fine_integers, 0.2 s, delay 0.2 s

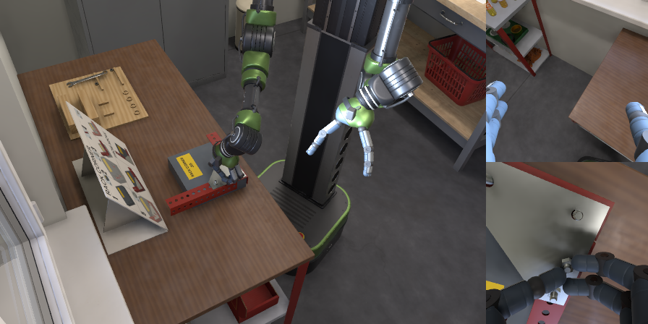R 518 -14 66, 1 2 -100, -7 100 2, 0, tips 0 -9 128, 12 13 131, -12 3 128. L 511 338 412, 62 16 -77, 12 -99 -11, 126, tips 0 75 145, 12 -74 147, -12 -74 147. Base. Camera 1267 601 1229, -54 -40 -74, -63 78 4
51818,-1358,6638,-1173,31317,294,0,0,-943,12849,1152,1266,13122,-1152,252,12764,51090,33798,41228,-28219,-1213,-10066,12610,0,7518,14543,1151,-7408,14653,-1152,-7408,14653,0,0,0

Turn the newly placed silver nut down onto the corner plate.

51629,-1997,6590,14756,27737,88,29,0,-543,12640,1151,815,12925,-1151,163,12715,51147,33844,41187,-28229,-1214,-10061,12610,0,7520,14542,1152,-7410,14652,-1151,-7410,14652,1,15,4
